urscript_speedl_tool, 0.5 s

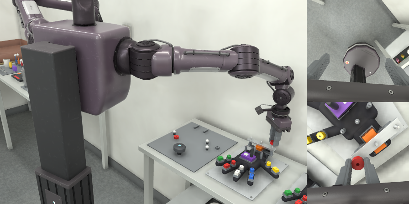R 505 638 1036, 0 100 0, -12 0 99, 23. L -287 432 1440, 0 100 0, 99 0 -13, 110. Base. Camera 747, 0 41 91, 100 -1 0

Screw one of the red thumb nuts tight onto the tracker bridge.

speedl(in_tool([0.000, 0.000, 0.016, 0.00, 0.00, 0.00]), a=5) # right
rq_move(254) # right
speedl(in_tool([0.000, 0.000, 0.000, 0.00, 0.00, 0.00]), a=5) # left
rq_move(0) # left
set_base([0.000, 0.000, 0.000])
